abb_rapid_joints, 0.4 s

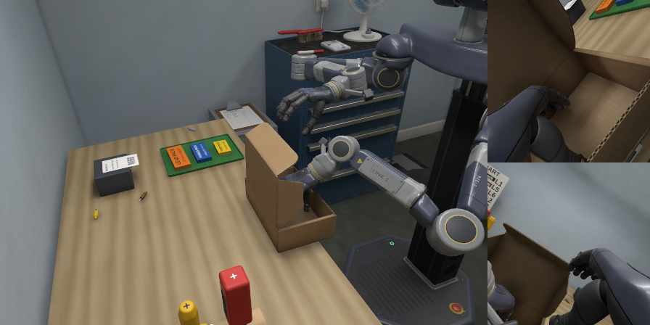R joints 45 88 -81 133 16 -80 84, 490 -83 1036, 67 16 -73, 73 6 68, 75, tips 15 2 124, 21 92 125, 4 92 125, -12 92 122, -27 94 107. L joints 22 59 -71 94 29 -75 39, 553 8 829, 11 -2 -99, -93 35 -11, 88, tips 15 5 124, 21 -98 126, 4 -98 126, -12 -99 122, -27 -98 106. Torso joints 460. Base. Camera 895 700 1480, -25 -80 -54, -94 33 -6
T_ROB_R: MoveAbsJ [44.8,88.1,-80.7,132.6,16.2,-80.1,84.2], vmax, fine, tool0;
T_ROB_R: g_MoveTo 75.1;
T_ROB_R: Set_thumb [15.0,1.5,124.4];
T_ROB_R: Set_index [21.2,91.7,125.2];
T_ROB_R: Set_middle [4.0,91.6,125.2];
T_ROB_R: Set_ring [-12.1,92.3,121.7];
T_ROB_R: Set_little [-27.3,93.5,107.2];
T_ROB_L: MoveAbsJ [21.7,58.5,-70.8,94.0,29.4,-75.3,39.5], vmax, fine, tool0;
T_ROB_L: g_MoveTo 88.4;
T_ROB_L: Set_thumb [15.3,5.1,124.4];
T_ROB_L: Set_index [21.1,-98.3,125.5];
T_ROB_L: Set_middle [4.2,-98.3,125.8];
T_ROB_L: Set_ring [-12.5,-99.2,121.8];
T_ROB_L: Set_little [-27.4,-97.6,105.8];
Set_torso [460.3];
Set_base [0.0,0.0,0.0];

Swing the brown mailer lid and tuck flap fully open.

T_ROB_R: MoveAbsJ [51.6,94.2,-70.6,128.6,45.0,-81.9,73.0], vmax, fine, tool0;
T_ROB_R: g_MoveTo 75.0;
T_ROB_R: Set_thumb [15.0,1.6,124.4];
T_ROB_R: Set_index [21.2,91.8,125.1];
T_ROB_R: Set_middle [4.1,91.5,125.2];
T_ROB_R: Set_ring [-12.1,92.5,121.7];
T_ROB_R: Set_little [-27.3,93.6,107.2];
T_ROB_L: MoveAbsJ [14.8,57.8,-70.3,92.3,14.6,-83.1,58.3], vmax, fine, tool0;
T_ROB_L: g_MoveTo 88.5;
T_ROB_L: Set_thumb [15.2,5.0,124.4];
T_ROB_L: Set_index [21.1,-98.4,125.5];
T_ROB_L: Set_middle [4.2,-97.9,125.8];
T_ROB_L: Set_ring [-12.5,-99.0,121.8];
T_ROB_L: Set_little [-27.8,-99.7,104.7];
Set_base [0.1,-0.1,0.0];
